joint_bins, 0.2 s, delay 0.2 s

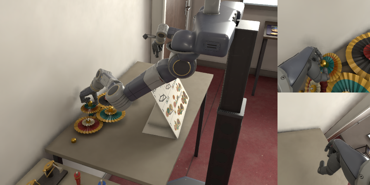R joints 86 59 -85 101 26 -86 67, 438 -479 1001, -1 1 -100, 53 -85 -1, 22, tips 17 21 106, 17 73 107, 7 43 74, -10 40 66, -21 39 60. L joints 13 56 -80 57 25 -56 58, 632 50 879, 0 -1 -100, -100 -2 0, 19, tips 17 -23 106, 17 -71 108, 6 -43 73, -10 -40 64, -22 -40 57. Torso joints 683. Base. Camera -148 1166 1735, 34 -79 -50, -92 -40 0

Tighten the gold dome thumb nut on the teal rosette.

128 128 128 129 128 128 128 59 128 128 128 128 128 128 128 128 128 128 128 128 128 128 128 94 138 145 85 130 100 179 52 128 128 128 128 128 128 128 128 128 128 128 128 129 128 129 128 128 128 128
